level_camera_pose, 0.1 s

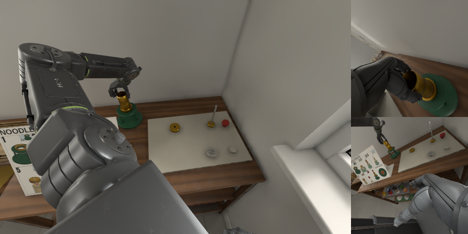R 137 487 -5, -89 43 -16, 2 39 92, 81, tips 13 -10 103, 18 89 104, 3 89 105, -11 90 102, -24 88 86. L -278 492 610, 0 100 0, 94 0 -35, 61, tips 13 -2 105, 18 -76 105, 3 -76 106, -11 -76 102, -23 -77 91. Base. Head 50 47. Camera 1502, 0 74 68, 100 0 0
R534622249411543484502539592081t500500500i500500500m500500500r500500500l500500500 L430623402500600500594500465061t500500500i500500500m500500500r500500500l500500500 B500500500 E500500

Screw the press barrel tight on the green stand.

R534622249411542484502538592081 L431623402499600499596500473061i500499500m500499500l500501501 E499500
